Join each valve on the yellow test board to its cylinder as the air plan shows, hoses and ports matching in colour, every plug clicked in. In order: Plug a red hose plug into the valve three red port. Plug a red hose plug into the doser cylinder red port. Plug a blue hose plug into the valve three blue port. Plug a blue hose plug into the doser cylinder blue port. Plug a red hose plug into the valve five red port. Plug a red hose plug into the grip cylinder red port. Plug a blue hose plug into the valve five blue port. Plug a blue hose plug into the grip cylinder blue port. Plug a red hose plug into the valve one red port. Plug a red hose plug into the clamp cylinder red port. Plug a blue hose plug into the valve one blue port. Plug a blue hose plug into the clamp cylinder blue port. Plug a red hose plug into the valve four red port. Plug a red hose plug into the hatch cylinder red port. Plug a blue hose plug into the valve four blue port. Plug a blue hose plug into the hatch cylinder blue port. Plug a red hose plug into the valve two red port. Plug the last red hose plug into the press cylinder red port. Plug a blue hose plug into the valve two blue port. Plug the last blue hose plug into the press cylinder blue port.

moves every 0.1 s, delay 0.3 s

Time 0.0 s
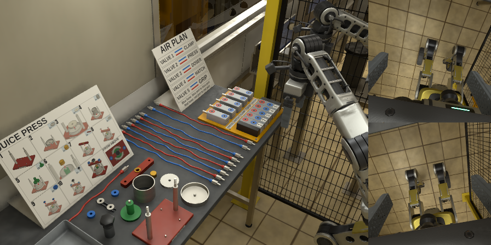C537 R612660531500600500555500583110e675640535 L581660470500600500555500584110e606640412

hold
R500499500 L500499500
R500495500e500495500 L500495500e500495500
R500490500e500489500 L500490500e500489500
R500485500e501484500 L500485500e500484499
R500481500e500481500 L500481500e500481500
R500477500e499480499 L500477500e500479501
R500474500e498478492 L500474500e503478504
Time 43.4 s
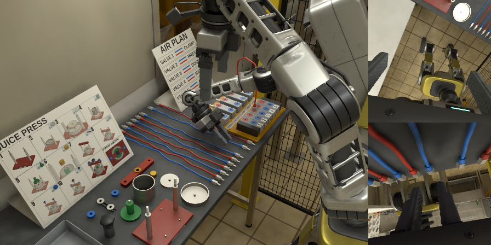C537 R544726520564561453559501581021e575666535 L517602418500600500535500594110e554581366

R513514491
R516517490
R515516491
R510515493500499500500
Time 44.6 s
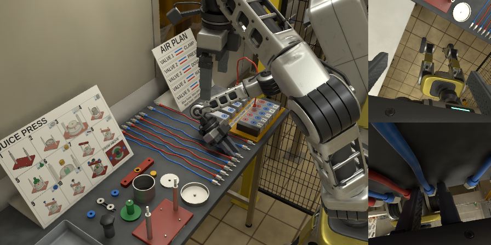C537 R551738514565561455557500582021e580671538 L517602418500600500535500594110e554581366

hold
hold
hold
R500487500501500500500
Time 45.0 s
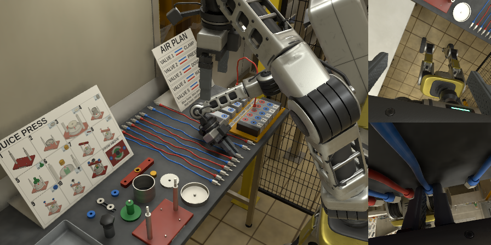C537 R551737514565561455557500582011e580671538 L517602418500600500535500594110e554581366

R501472500502500502500
R504459501505500507500e521468526
R508453501508501512500e532462531
R511449500511501516500e538462529
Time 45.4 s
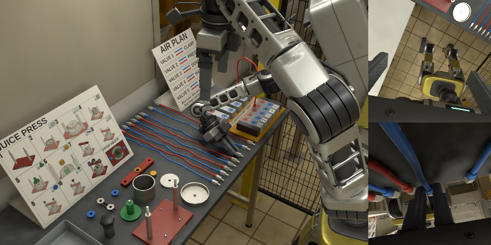C537 R551734514565562455557500582011e581670539 L517602418500600500535500594110e554581366

R513447500513500519500e543463525
R514446501514500521500e543465518
R515449503515500521500
R518461509516500523500
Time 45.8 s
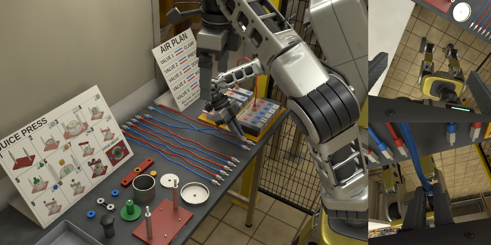C537 R555713514550580465557500582011e593655551 L517602418500600500535500594110e554581366

R522477516517500525500
R526499524518500525500
R527517530517500524500
R527527534512500520500
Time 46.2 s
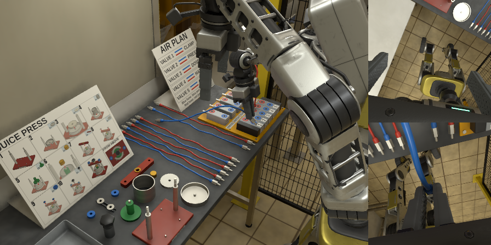C537 R563694517518598487558500582011e613642558 L517602418500600500535500594110e554581366

R526530537508499516500
R525526541507499515500e576511469
R524520545508499516500
R523514546512501517500
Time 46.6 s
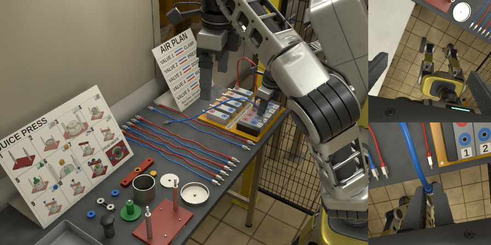C537 R574702531485598508557502582011e644646557 L517602418500600500535500594110e554581366

R523511547516503516500
R520509547514502514500e536500464
R515509545510501511500e521502476
R501510537505500506500e501504498
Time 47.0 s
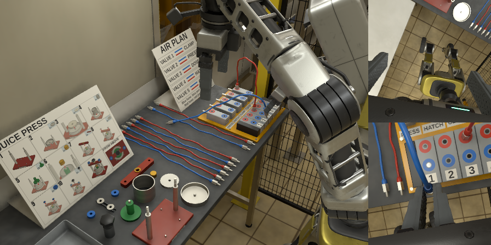C537 R585710550462589523557503582011e674649542 L517602418500600500535500594110e554581366

R488512526502500502500
R487514513
R495515504
R500514500
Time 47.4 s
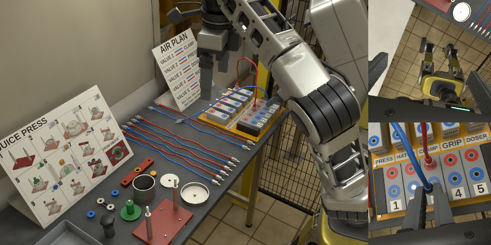C537 R588714567450580534557501582011e683650532 L518602418500600500535500594110e554581366

R500512500
R500507500
hold
hold
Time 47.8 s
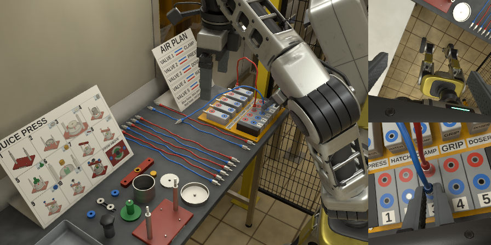C537 R586721570450580534557500582011e679651537 L518602418500600500535500594110e554581366

hold
hold
R501508500
R501513500
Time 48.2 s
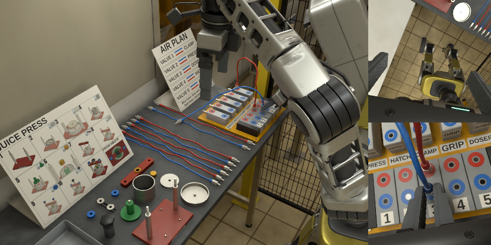C537 R585721570450579535557500582011e679651537 L517602418500600500535500594110e554581366

R501516500
R503519499e496506503
R503519499
hold
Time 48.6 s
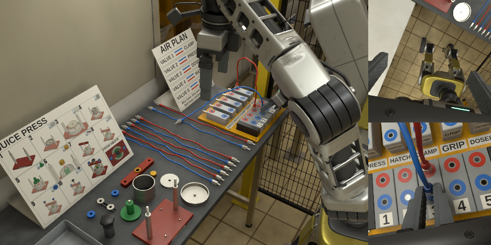C537 R585722570449578536557500582011e678651538 L518602417500600500535500594110e554581366

hold
hold
hold
hold
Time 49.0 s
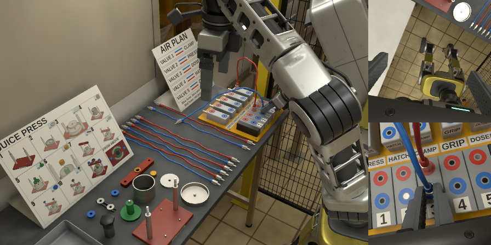C537 R586724570448578536557500582011e679653537 L518602417500600501535500594110e554581366

hold
hold
hold
hold
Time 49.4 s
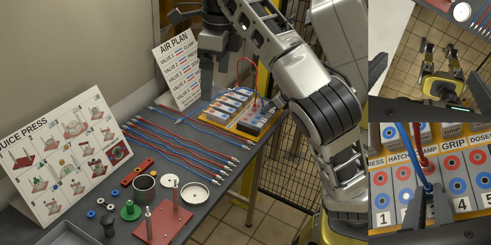C537 R586724570448578536557500582011e679653537 L518602417500600501535500594110e554581366

hold
hold
hold
hold
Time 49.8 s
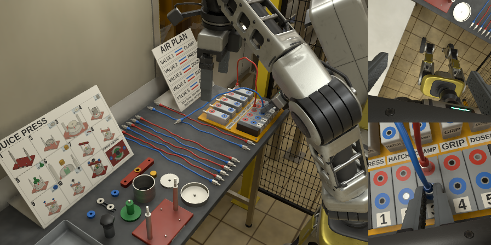C537 R586724570448578536557500582011e679653537 L518602417500600501535500594110e554581366

hold
hold
hold
hold
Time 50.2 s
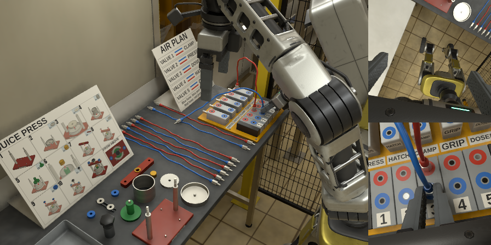C537 R586724570448578536557500582011e679653537 L518602417500600500535500594110e554581366

hold
hold
hold
hold
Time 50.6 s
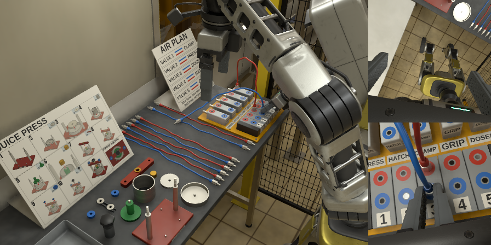C537 R586724570448578536557500582011e679653537 L518602417500600500535500594110e554581366

hold
hold
hold
hold
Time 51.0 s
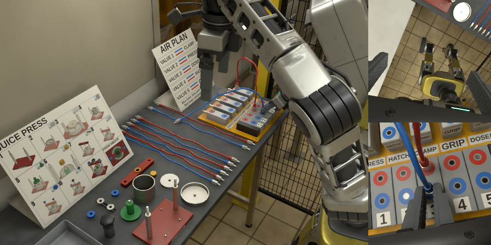C537 R586724570448578536557500582011e679653537 L518602417500600500535500594110e554581366

hold
hold
hold
hold
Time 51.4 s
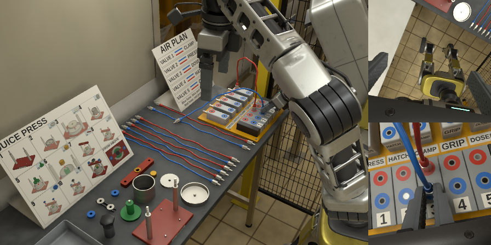C537 R586724570448578536557500582011e679653537 L518602417500600500535500594110e554581366

R501512500
R501507500
R501503500497500498515
R501502500
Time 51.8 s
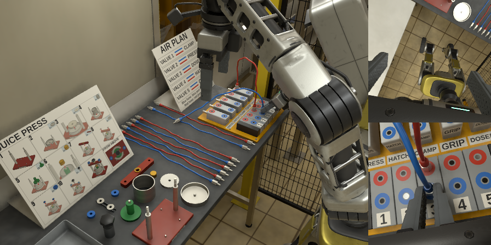C537 R586724570448578536557500582011e679653537 L518602417500600500535500594110e554581366

hold
R500499500
R502498498
R511489490500501499500
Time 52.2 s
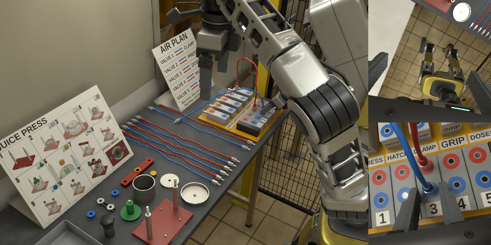C537 R586724570450579534557501582026e679652537 L517602418500600500535500594110e554581366

R517479480498502498500
R506477468493506493500
R488481458488510488500e479502522
R476485454485512485500e454503542
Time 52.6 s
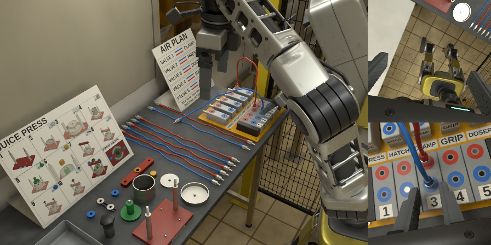C537 R589721567451580534558501582026e681651535 L517602418500600500535500594110e554581366

R471486453484513484500e436500549
R468487454483516484500
R464487459483519485500
R457488470483524488500
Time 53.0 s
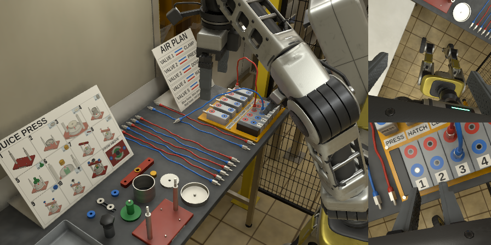C537 R583713549471593524570504572026e674650542 L517602418500600500535500594110e554581366

R451488482485530491500
R449490494487534495500
R449493504489535498500
R450496512490536500500e463494497
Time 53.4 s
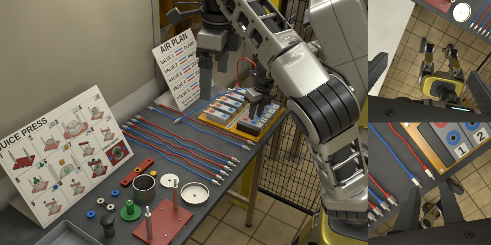C537 R566707533495600505590503544026e640646558 L517602418500600500535500594110e554581366

R451499516490536502500
R453502521490536504500
R456506526490535506500
R459511532490535508500
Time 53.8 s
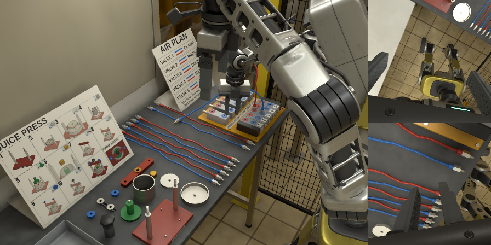C537 R544704536497599490600502491026e618643558 L517602418500600500535500594110e554581366

R461515537490535510500
R462517539490534511500
R462518540491534511500
R463518539491534511500
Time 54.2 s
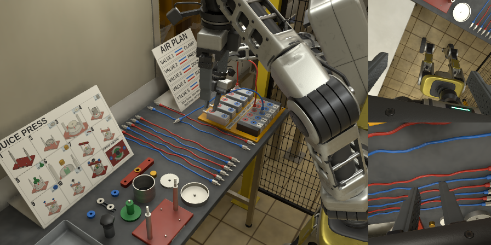C537 R525707547480596479581504441026e608646557 L517602418500600500535500594110e554582367

R466519537492532511500
R477524527495523508500
R488526516498512505500
R496518508500505502500
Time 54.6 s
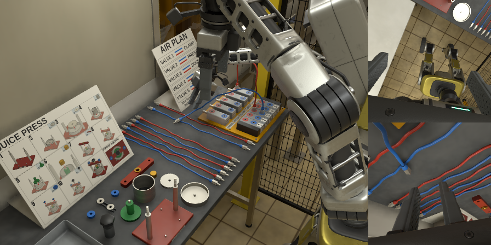C537 R508715563455588482541502409026e602652555 L517602418500600500535500594110e554582367

hold
hold
hold
R495509500500500501500
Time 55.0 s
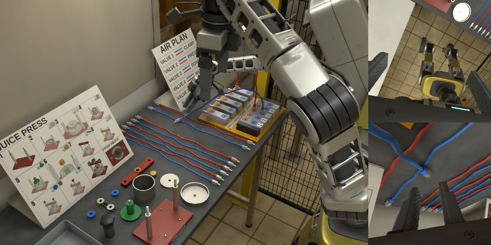C537 R503723569448584486525499403026e598658553 L517602418500600500535500594110e554582367

R490519499
R488524499
R489521500
R494518499
